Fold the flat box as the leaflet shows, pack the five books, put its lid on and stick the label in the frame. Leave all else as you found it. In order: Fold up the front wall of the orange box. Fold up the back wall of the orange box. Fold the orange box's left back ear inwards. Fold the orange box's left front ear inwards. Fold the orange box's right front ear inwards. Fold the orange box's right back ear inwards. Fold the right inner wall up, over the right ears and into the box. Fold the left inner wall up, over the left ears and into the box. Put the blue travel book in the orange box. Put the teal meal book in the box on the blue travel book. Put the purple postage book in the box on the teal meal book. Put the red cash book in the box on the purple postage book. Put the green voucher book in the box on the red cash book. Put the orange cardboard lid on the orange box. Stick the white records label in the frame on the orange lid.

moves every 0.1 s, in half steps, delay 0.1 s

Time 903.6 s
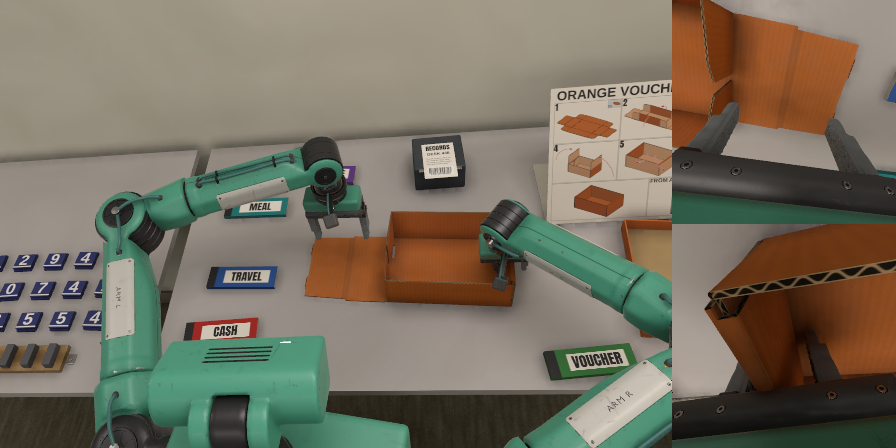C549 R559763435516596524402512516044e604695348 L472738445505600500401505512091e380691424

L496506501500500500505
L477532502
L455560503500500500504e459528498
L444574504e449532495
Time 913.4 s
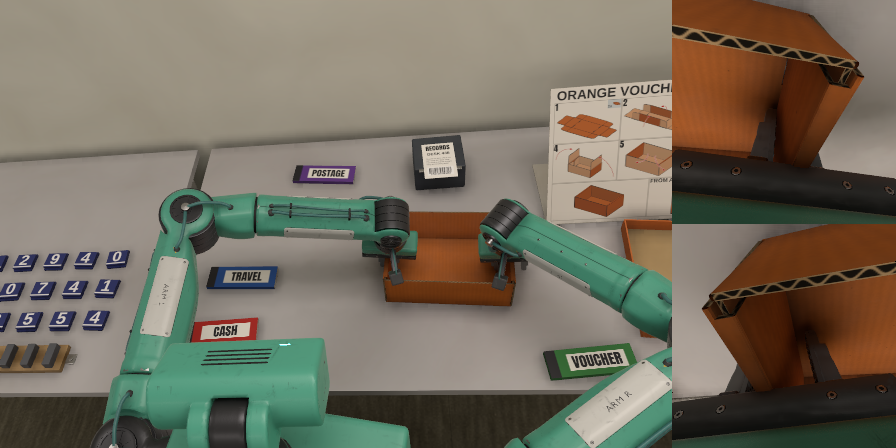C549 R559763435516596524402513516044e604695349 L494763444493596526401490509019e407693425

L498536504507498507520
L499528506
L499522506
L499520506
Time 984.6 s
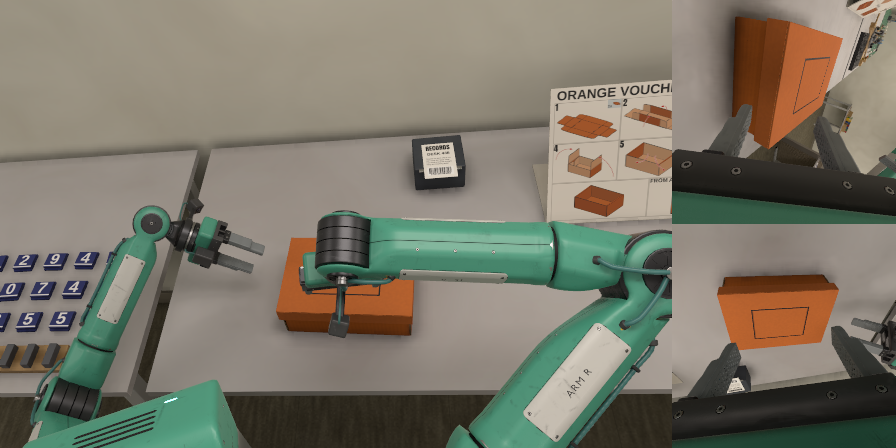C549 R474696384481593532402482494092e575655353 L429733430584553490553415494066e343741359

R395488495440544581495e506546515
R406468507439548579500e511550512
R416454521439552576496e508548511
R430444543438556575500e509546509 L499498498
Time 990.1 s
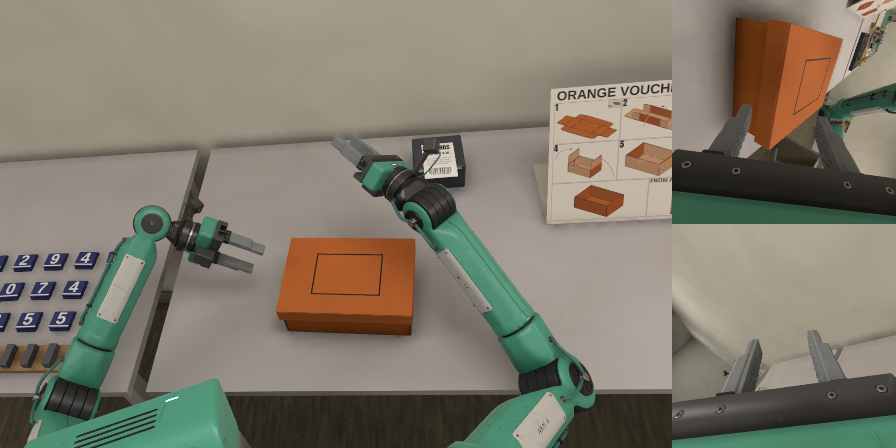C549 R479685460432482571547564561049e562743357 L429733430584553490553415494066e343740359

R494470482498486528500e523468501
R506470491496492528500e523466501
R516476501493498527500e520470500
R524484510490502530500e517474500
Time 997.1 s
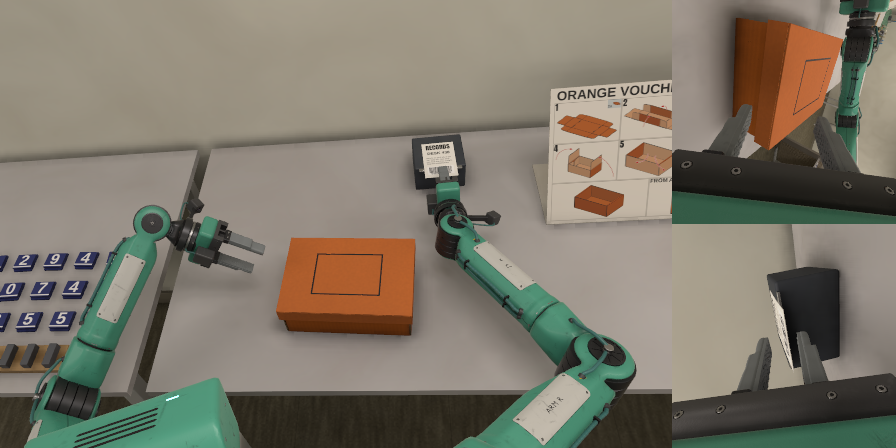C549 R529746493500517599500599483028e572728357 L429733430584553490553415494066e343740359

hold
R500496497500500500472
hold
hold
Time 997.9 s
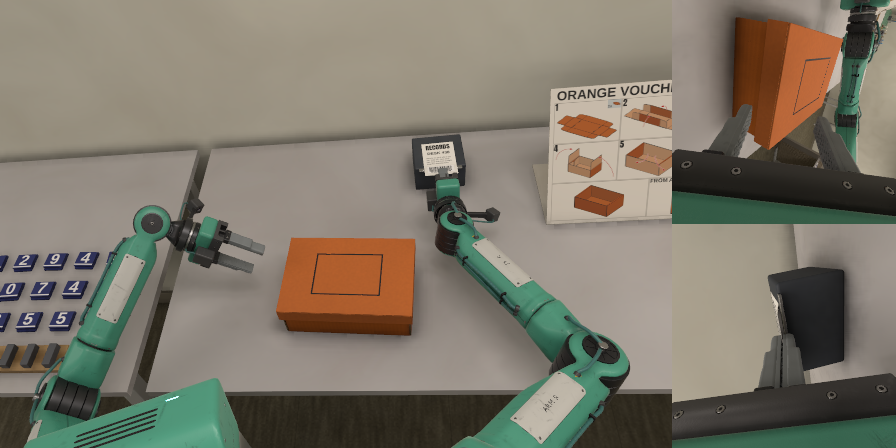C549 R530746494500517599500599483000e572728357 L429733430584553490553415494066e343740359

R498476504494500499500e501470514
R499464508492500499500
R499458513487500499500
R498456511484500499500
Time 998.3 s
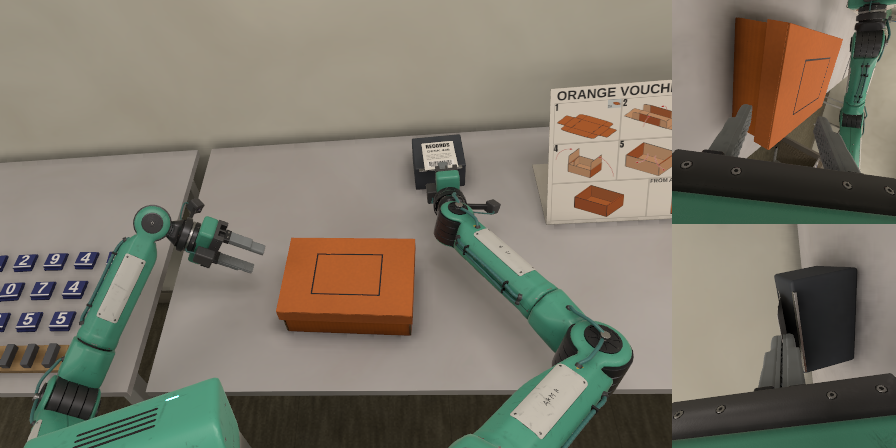C549 R529741495500522598500598478000e573723359 L429733430584553490553415494066e343740359

R498452511487500499500
R498446511487500499500
R497440507490500500500
R498428494493500500500
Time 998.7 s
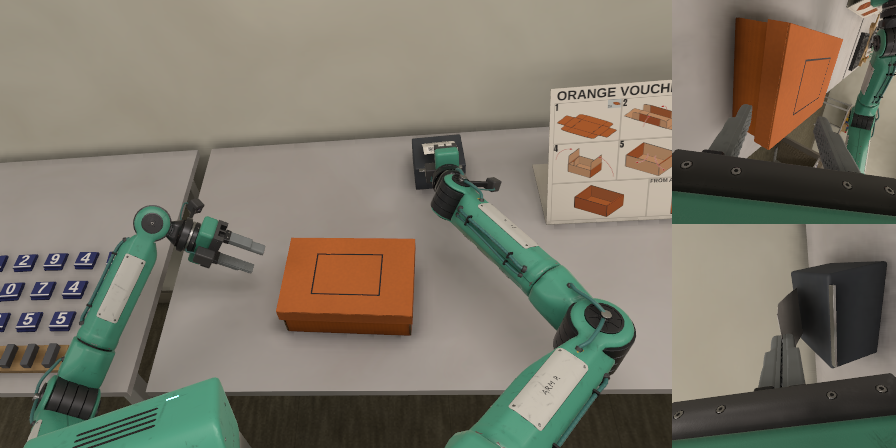C549 R529731498500531595500595469000e573713363 L429733430584553490553415494066e343740359

R499426481494500499500
R498446484
hold
R497498500
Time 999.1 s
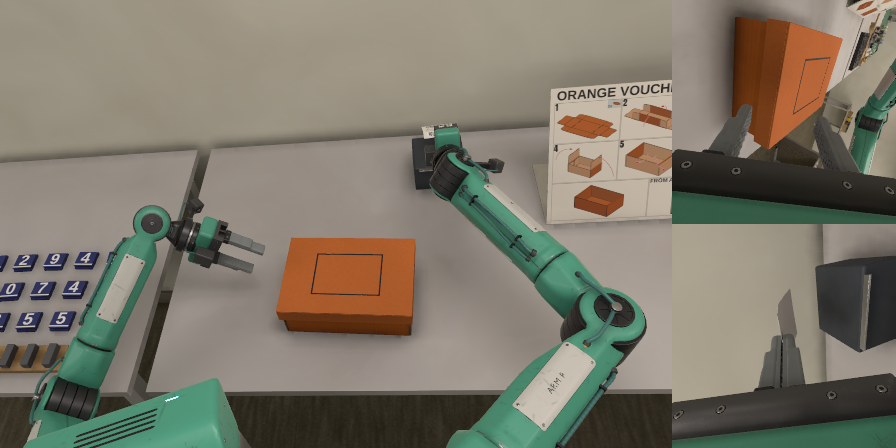C549 R529719496500534594500594466000e575706363 L429733430584553490553415494066e343740359

hold
R493496490500496500500 L498498504
R463494453496472501500 L493498535500498500500
R432492413492448499500e549462452 L489498570
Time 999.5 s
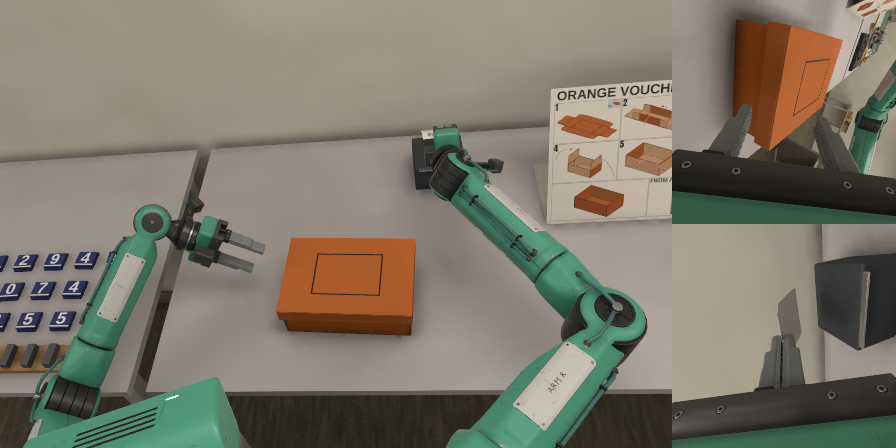C549 R528720495497535594501594465000e575706363 L429733431584553490553415494066e343740359

R420490393492438499500 L488496585500496500500
R416490388490436497500 L489498584
R417490389490436497500 L493498555
R416488388490436497500 L495498521
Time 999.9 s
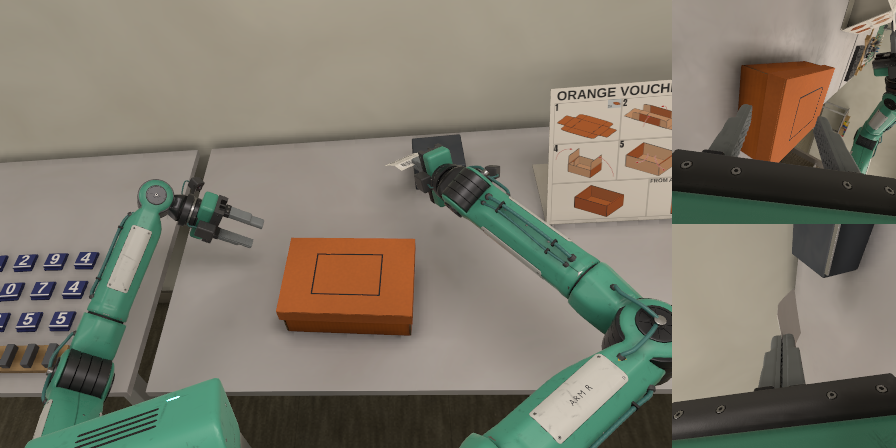C549 R511718473459541581519591463000e585698352 L427733449584553491553415495066e351731367

R415490383492434496500
R415488379493432493500 L498498497503498500500
R416490378493432493500
R421490377494432492500
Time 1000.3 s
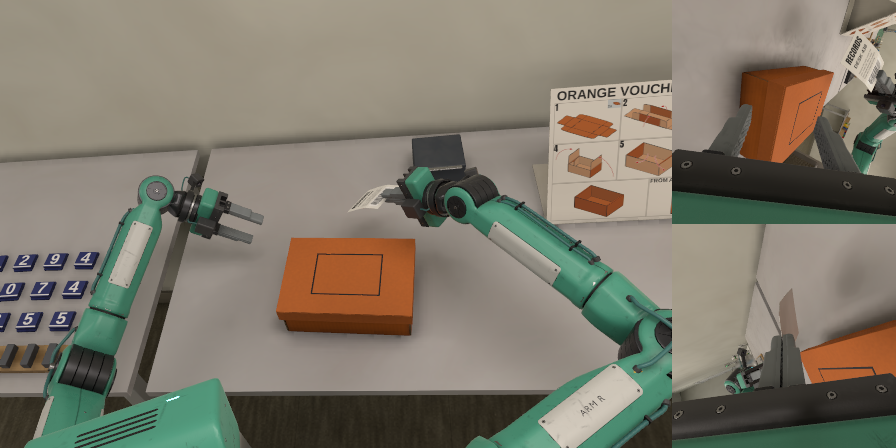C549 R494717449429548552539588472000e589696347 L427733450584553492553415495066e353730368

R421488374496432491500e487504519
R424488378497434492500
R448490414498454494500
R477496462499478498500
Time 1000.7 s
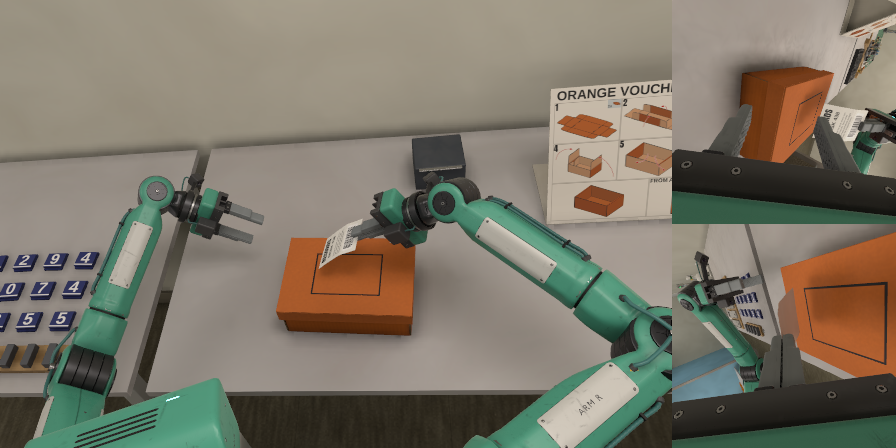C549 R478715423417554513554584492000e587698349 L426733450584553492553415495066e353730368

hold
hold
R498534504
R499568506
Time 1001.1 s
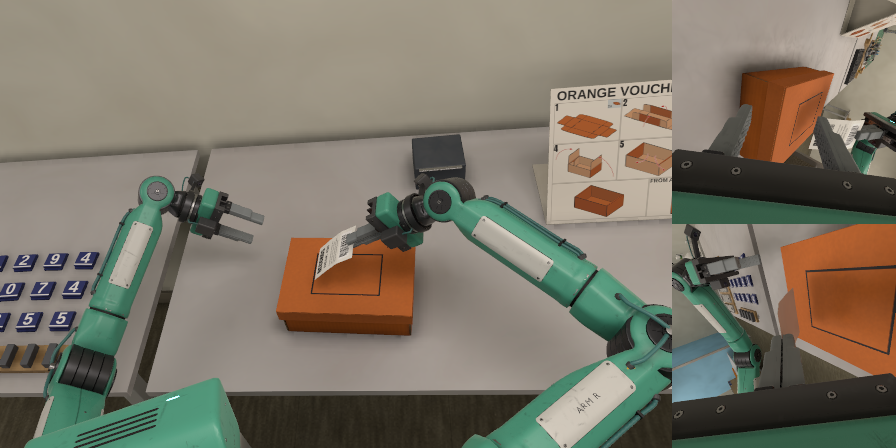C549 R478715423416554510554584494000e587698350 L427733450584553492553415495066e353730368

R510568503e499520498
R520548498
R523538494
R520536493
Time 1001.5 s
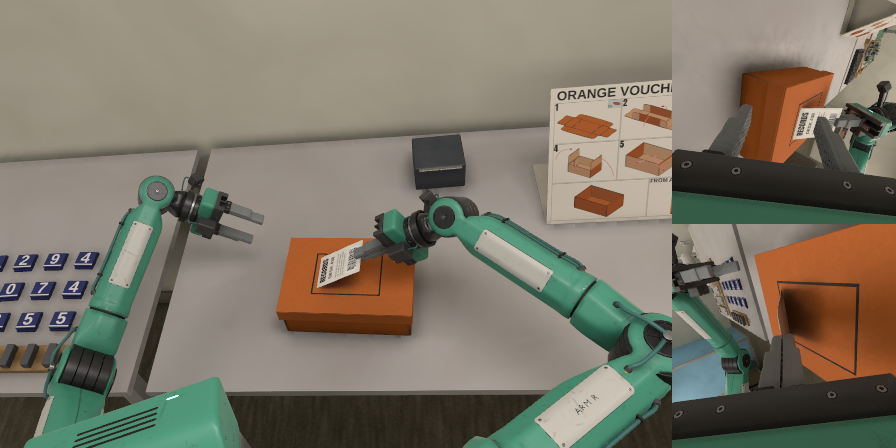C549 R481730423416554510554584494000e588703347 L427733450584553492553415495066e353730368

R516536495
R512534496
R508526497
R503518498499500498516
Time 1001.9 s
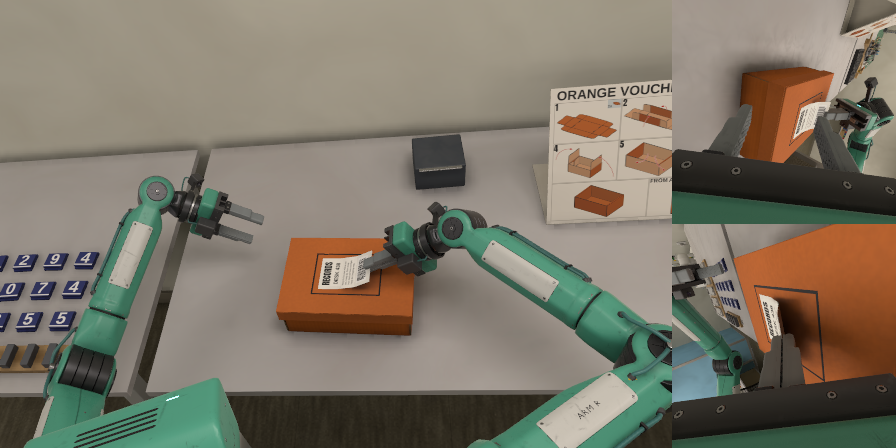C549 R484737423416554510554584493000e589705346 L427733450584553492553415495066e353730368

R502504499
R503490498
R516484495
R534486493
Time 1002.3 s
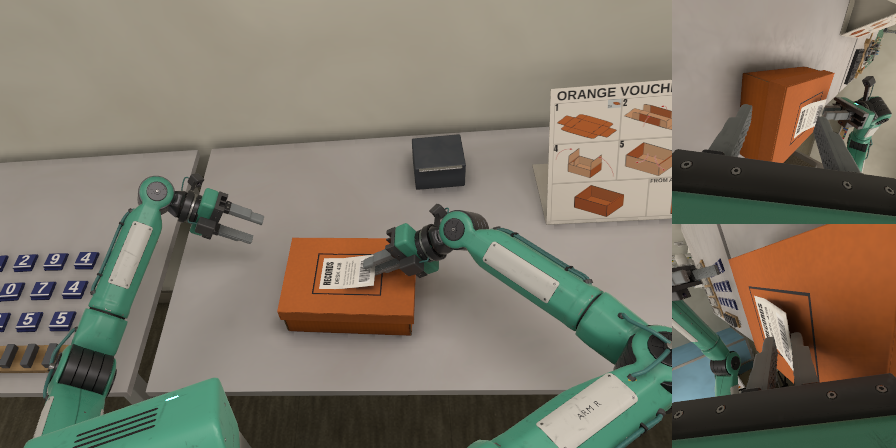C549 R485737423417555510554584493016e589705345 L426733450584553492553415495066e353730368

R543482494e513486481
R537476493
R519482496501500502497
hold
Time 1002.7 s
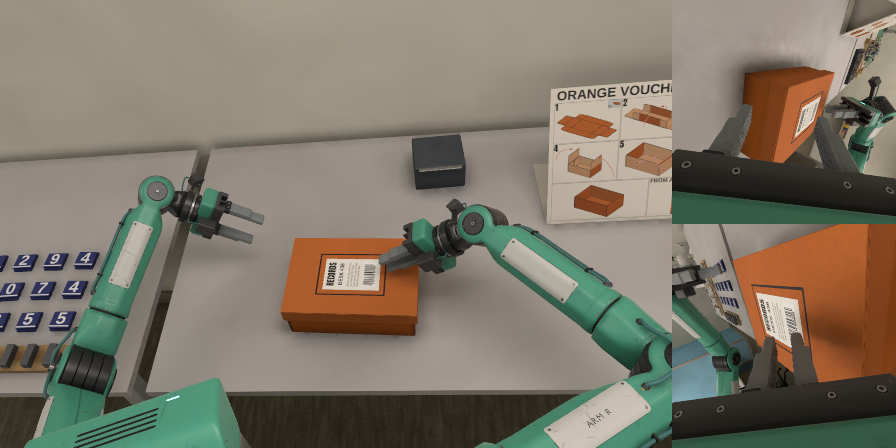C549 R494734422417555510554584493016e592702340 L427733450584553492553415495066e353730368

hold
hold
hold
hold
R474494499495498466500
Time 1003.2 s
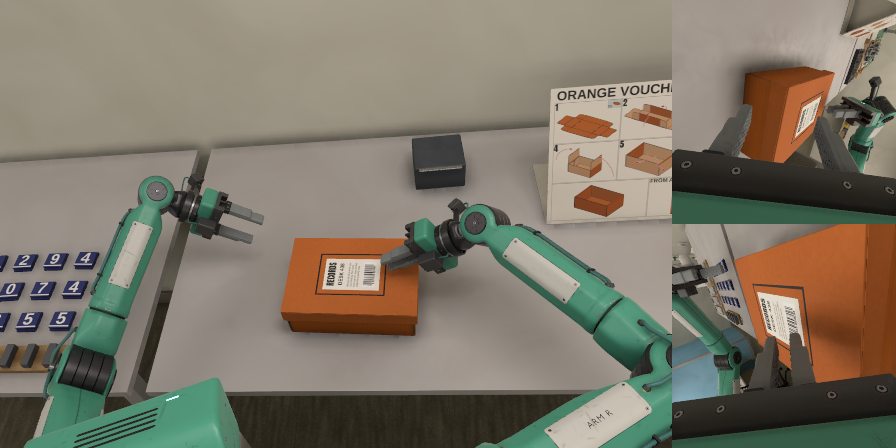C549 R494734422416554510554584493013e592702340 L427733450584553492553415495066e353730368

R451492501492498431500
R433490507491500413500e416438625
R434494508492502407500
R443504507491500410500
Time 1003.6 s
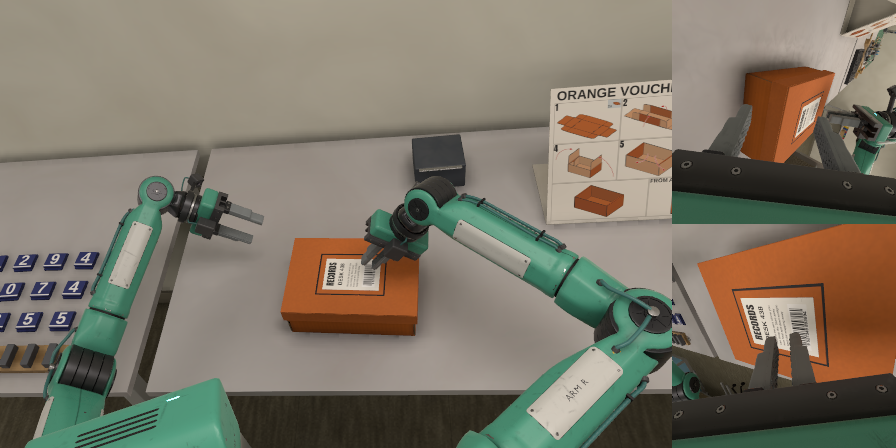C549 R483733423451587505586550489013e583695355 L426733450584553492553415495066e353730368

R451518504493500419500
R467528502494500445500
R482530499499500471500
R498534497500500490500e478502514
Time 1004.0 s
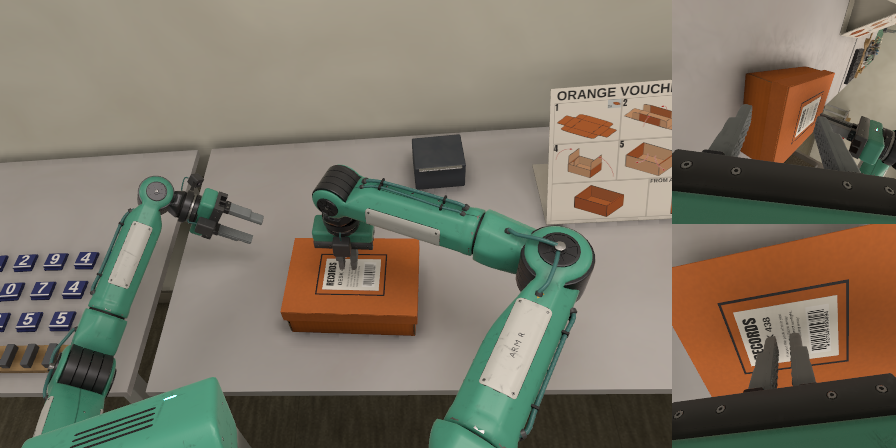C549 R474738425498600500599502488013e558684378 L426733450584553492553415495066e353730368

R500536497
R499524498
R498506497
R499488498
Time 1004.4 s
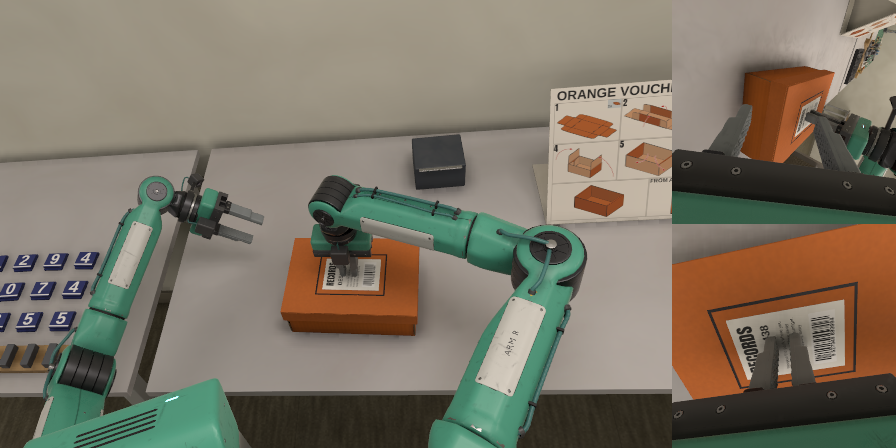C549 R474743424500600501599500488013e555685379 L427733450584553492553415495066e353730368

R498470497
R498464497
R499476496500500500535
R499496498
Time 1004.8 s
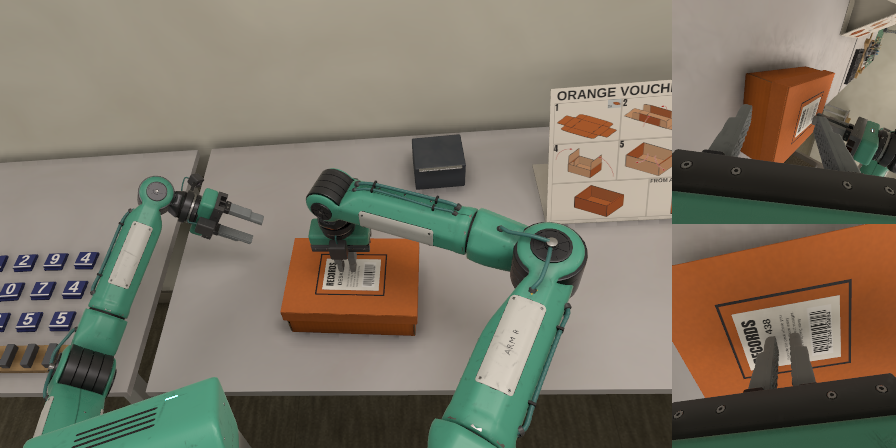C549 R474738424500600500599500488015e555684379 L426733450584553492553415495066e353730368

R500512500
R499526498
R500532497
R500524497
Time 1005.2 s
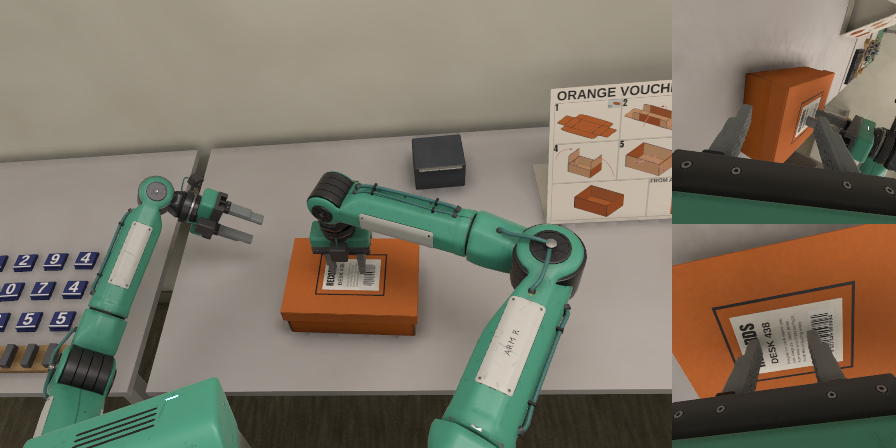C549 R474742424500600500599500488048e555685379 L426733450584553492553415495066e353730368

R500506497
R500488497
R500470497
R499464498
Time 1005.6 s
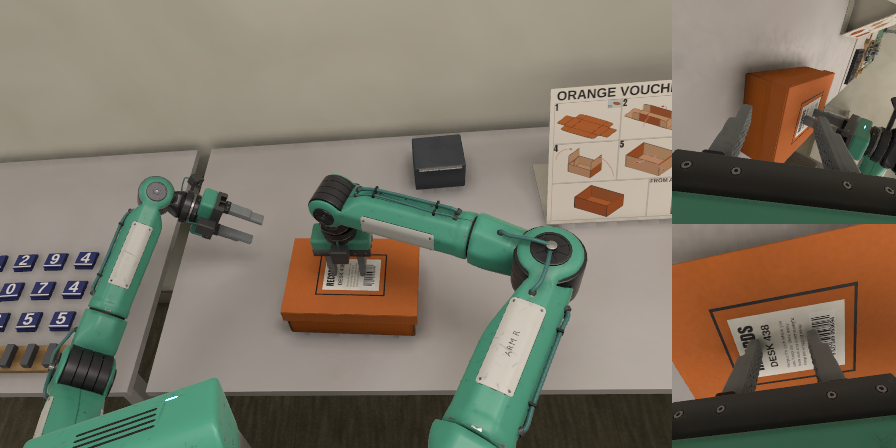C549 R474740424500600500599500488048e555685379 L426733450584553492553415495066e353730368

R498476497500500500538e494484502
R499496498
R499512498
R500528497
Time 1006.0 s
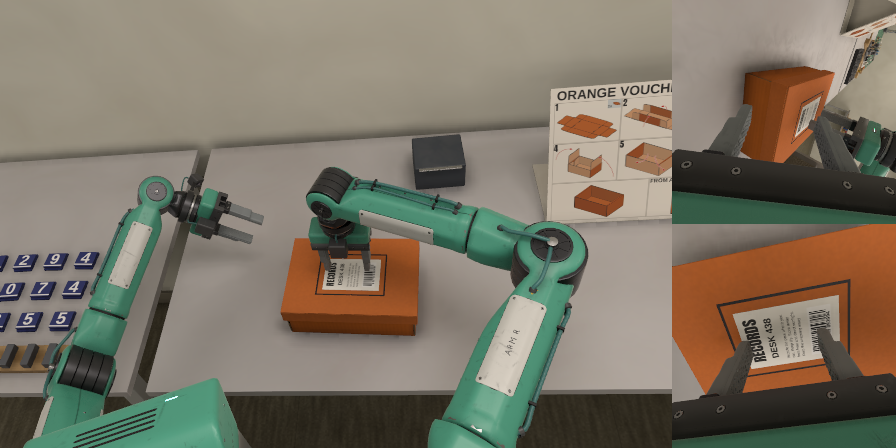C549 R474738424500600500599500488080e555683379 L426733450584553492553415495066e353730368

R500532497
R500522497
R499510498
hold
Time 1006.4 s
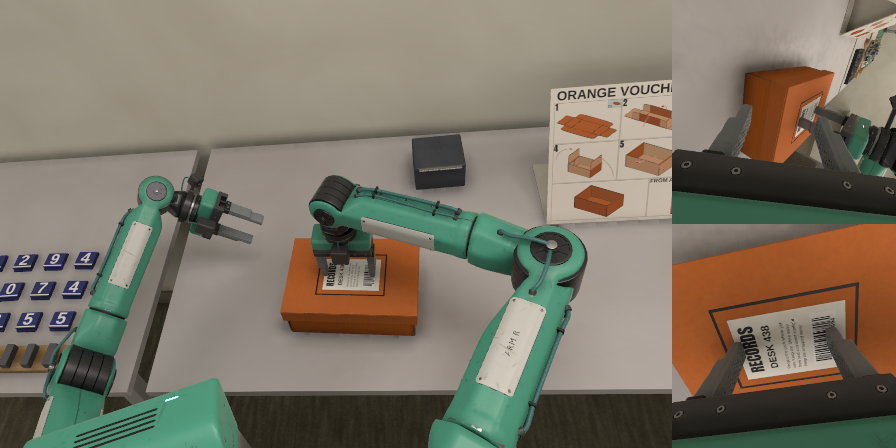C549 R474743424499600501599501488086e556686379 L427733450584553492553415495066e353730368

hold
R500478497
R499446498
R499414498
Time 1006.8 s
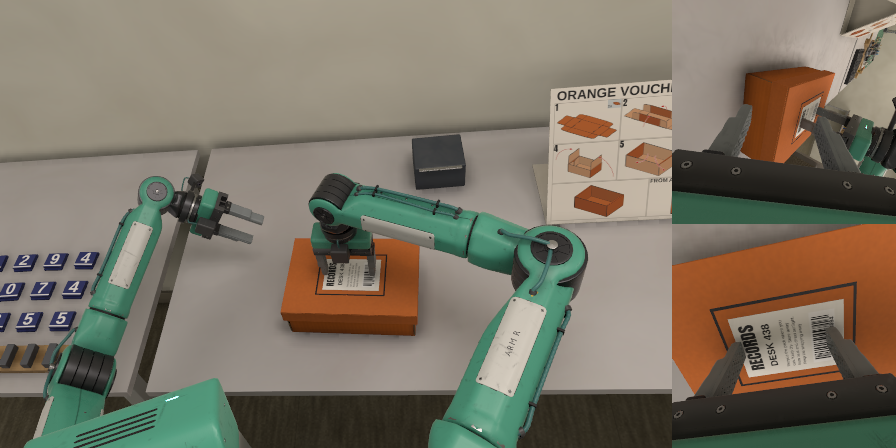C549 R474740424499600500599501488086e556685379 L426733450584553492553415495066e353730368

R499402496500500500510e490456500
R499402496e486450501
R498410497
R499444498
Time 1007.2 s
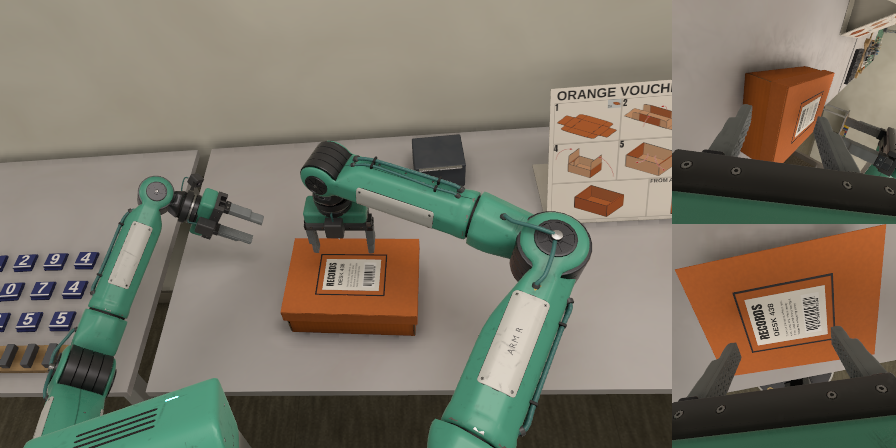C549 R474718424499600500599501488096e554674378 L426733450584553492553415495066e353730368

R499480498
hold
hold
hold
hold
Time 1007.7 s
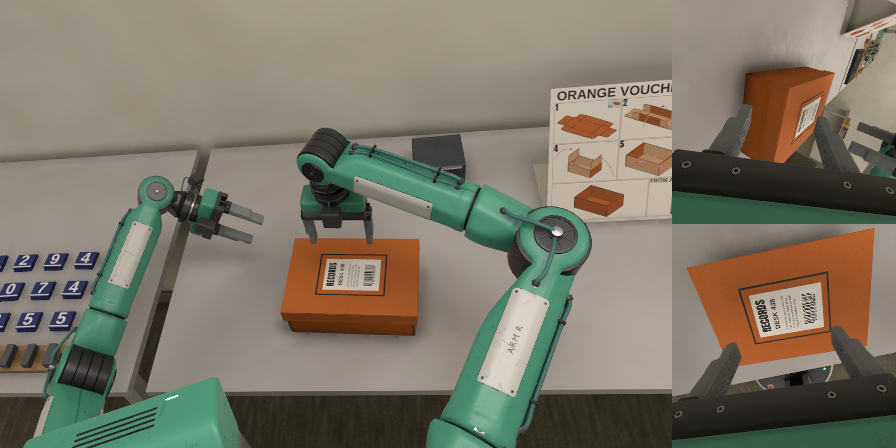C549 R474716424500600500599500488096e554673378 L426733450584553492553415495066e353730368

hold
hold
R500500497
hold
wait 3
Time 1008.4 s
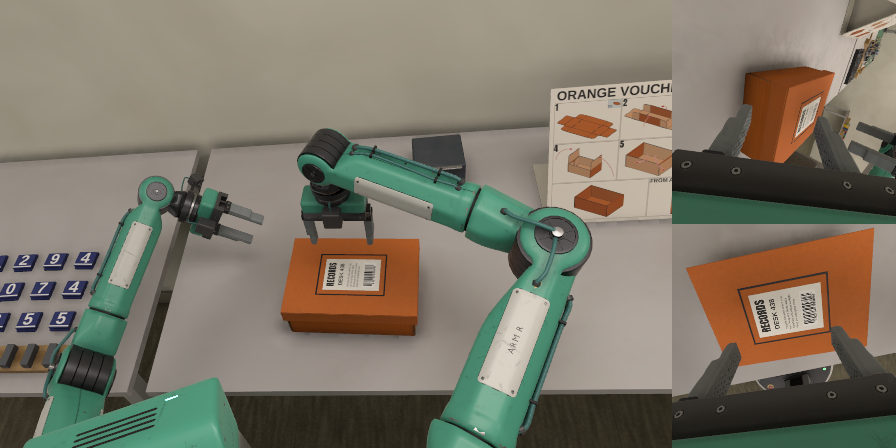C549 R474716424500600500599500488096e554674378 L426733450584553492553415495066e353730368

hold
hold
hold
hold
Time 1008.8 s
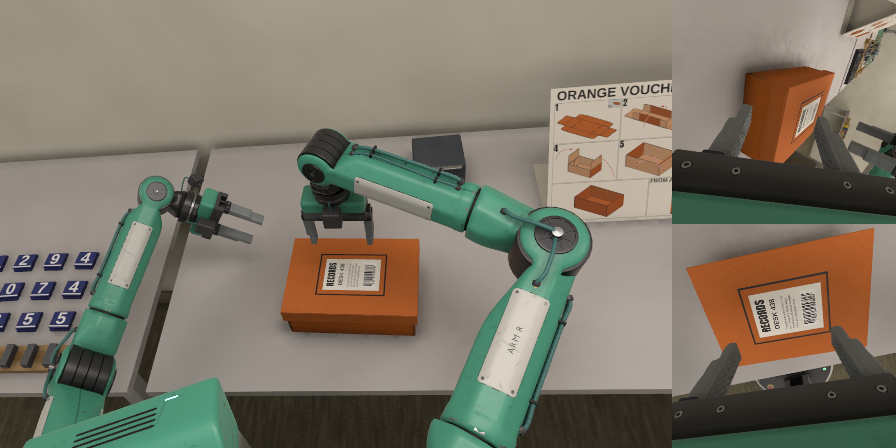C549 R474716424500600500599500488096e554674378 L426733450584553492553415495066e353730368

hold
hold
hold
hold
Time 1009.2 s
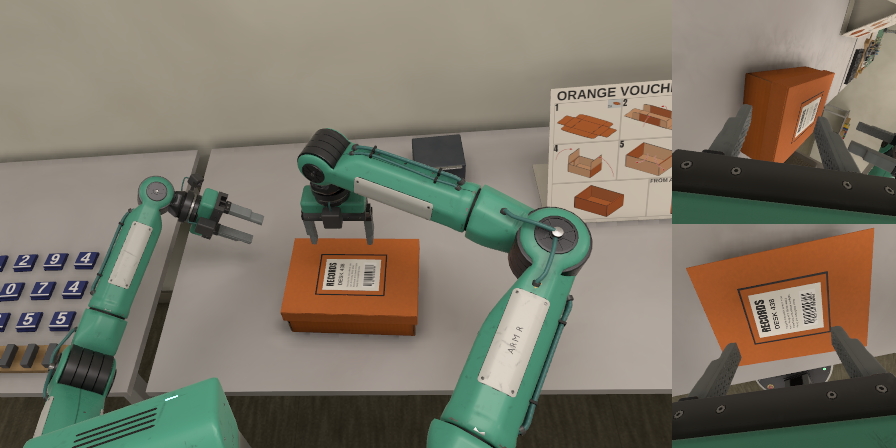C549 R474716424500600500599500488096e554674378 L426733450584553492553415495066e353730368

done
